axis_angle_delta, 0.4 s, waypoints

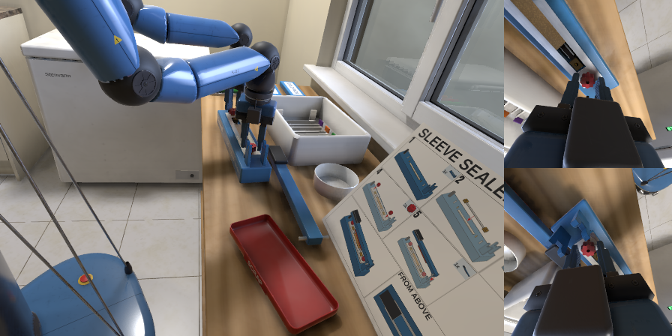R 549 -119 869, 0 0 -100, -71 70 0, 34. L 628 113 869, 0 0 -100, -40 92 0, 33. Base. Camera 114 -689 1255, 52 66 -54, 83 -55 11

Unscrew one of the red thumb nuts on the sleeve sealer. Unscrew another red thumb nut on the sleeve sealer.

right position: -0.1 0.0 -0.8
left position: 0.0 0.0 -0.7; rotation: -0.95 0.30 0.00 0.5
base: 0.0 0.0 0.0
